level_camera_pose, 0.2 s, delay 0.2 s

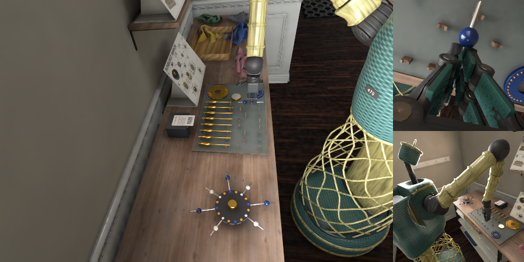R 185 885 991, -1 100 0, 13 0 99, 4. Camera 966, -9 73 67, 99 13 0
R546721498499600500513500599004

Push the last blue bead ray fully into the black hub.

R541718474500600500490500599000
